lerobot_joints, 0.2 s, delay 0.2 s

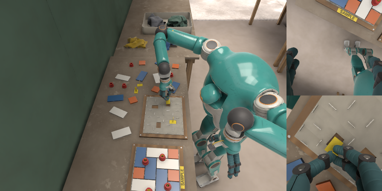R joints 88 74 -79 131 96 -78 54, 320 -192 77, -10 4 -99, 93 37 -8, 0, tips 0 -5 145, 12 6 147, -12 3 146. L joints 83 101 -43 121 -62 105 -43, 322 346 285, 0 0 -100, 0 -100 0, 126, tips 0 75 145, 12 -74 147, -12 -74 147. Torso joints 474. Base. Camera 677 599 995, -17 -67 -72, -95 29 -5
{"right_j1.pos": 87.7, "right_j2.pos": 73.7, "right_j3.pos": -78.7, "right_j4.pos": 131.5, "right_j5.pos": 95.7, "right_j6.pos": -77.9, "right_j7.pos": 54.1, "right_grip.pos": 0, "right_thumb_x.pos": 0.0, "right_thumb_y.pos": -4.9, "right_thumb_z.pos": 145.1, "right_index_x.pos": 11.5, "right_index_y.pos": 6.0, "right_index_z.pos": 146.6, "right_middle_x.pos": -11.5, "right_middle_y.pos": 3.4, "right_middle_z.pos": 145.9, "left_j1.pos": 83.5, "left_j2.pos": 101.3, "left_j3.pos": -43.0, "left_j4.pos": 121.0, "left_j5.pos": -61.9, "left_j6.pos": 104.8, "left_j7.pos": -42.6, "left_grip.pos": 100, "left_thumb_x.pos": 0.0, "left_thumb_y.pos": 75.1, "left_thumb_z.pos": 145.4, "left_index_x.pos": 11.5, "left_index_y.pos": -74.0, "left_index_z.pos": 146.6, "left_middle_x.pos": -11.5, "left_middle_y.pos": -74.0, "left_middle_z.pos": 146.6, "t1.pos": 474.0, "forward.pos": 0.0, "left.pos": 0.0, "turn_left.pos": 0.0}

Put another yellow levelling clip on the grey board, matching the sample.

{"right_j1.pos": 87.3, "right_j2.pos": 73.1, "right_j3.pos": -78.8, "right_j4.pos": 131.5, "right_j5.pos": 95.2, "right_j6.pos": -77.4, "right_j7.pos": 54.7, "right_grip.pos": 0, "right_thumb_x.pos": 0.0, "right_thumb_y.pos": 0.3, "right_thumb_z.pos": 142.8, "right_index_x.pos": 11.5, "right_index_y.pos": 0.0, "right_index_z.pos": 144.6, "right_middle_x.pos": -11.5, "right_middle_y.pos": -0.5, "right_middle_z.pos": 145.0, "left_j1.pos": 83.4, "left_j2.pos": 101.3, "left_j3.pos": -43.0, "left_j4.pos": 121.0, "left_j5.pos": -61.9, "left_j6.pos": 104.8, "left_j7.pos": -42.6, "left_grip.pos": 100, "left_thumb_x.pos": 0.0, "left_thumb_y.pos": 75.1, "left_thumb_z.pos": 145.4, "left_index_x.pos": 11.5, "left_index_y.pos": -74.0, "left_index_z.pos": 146.6, "left_middle_x.pos": -11.5, "left_middle_y.pos": -74.0, "left_middle_z.pos": 146.6, "t1.pos": 474.1, "forward.pos": 0.0, "left.pos": 0.1, "turn_left.pos": 0.0}
